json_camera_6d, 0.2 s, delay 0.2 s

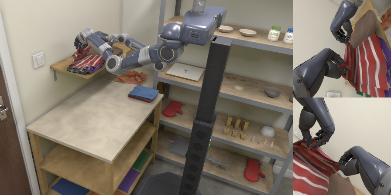R -376 -372 1715, -69 44 57, -65 -72 -23, 0, tips 15 42 122, 21 56 124, 4 56 124, -13 53 122, -28 55 110. L -429 -312 1618, -51 59 63, 1 74 -68, 0, tips 16 -39 123, 21 -55 125, 4 -53 125, -13 -50 122, -28 -51 109. Base. Camera 1837, 7 -86 -50
{"right": {"position": [-0.376, -0.372, 1.715], "rotation": [-0.310, 0.535, -0.786, -0.653, -0.721, -0.233], "gripper": 0.000, "thumb": [0.015, 0.042, 0.122], "index": [0.021, 0.056, 0.124], "middle": [0.004, 0.056, 0.124], "ring": [-0.013, 0.053, 0.122], "little": [-0.028, 0.055, 0.110]}, "left": {"position": [-0.429, -0.312, 1.618], "rotation": [0.862, 0.335, 0.380, 0.012, 0.736, -0.677], "gripper": 0.000, "thumb": [0.016, -0.039, 0.123], "index": [0.021, -0.055, 0.125], "middle": [0.004, -0.053, 0.125], "ring": [-0.013, -0.050, 0.122], "little": [-0.028, -0.051, 0.109]}, "base": [0.000, 0.000, 0.000]}

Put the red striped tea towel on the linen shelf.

{"right": {"position": [-0.342, -0.344, 1.714], "rotation": [-0.305, 0.532, -0.790, -0.697, -0.690, -0.196], "gripper": 0.000, "thumb": [0.016, 0.047, 0.120], "index": [0.020, 0.051, 0.123], "middle": [0.004, 0.055, 0.124], "ring": [-0.013, 0.053, 0.122], "little": [-0.028, 0.055, 0.110]}, "left": {"position": [-0.399, -0.287, 1.618], "rotation": [0.926, 0.237, 0.295, 0.057, 0.685, -0.726], "gripper": 0.000, "thumb": [0.016, -0.047, 0.121], "index": [0.020, -0.049, 0.123], "middle": [0.004, -0.052, 0.124], "ring": [-0.013, -0.050, 0.121], "little": [-0.028, -0.051, 0.109]}, "base": [0.000, 0.000, 0.000]}
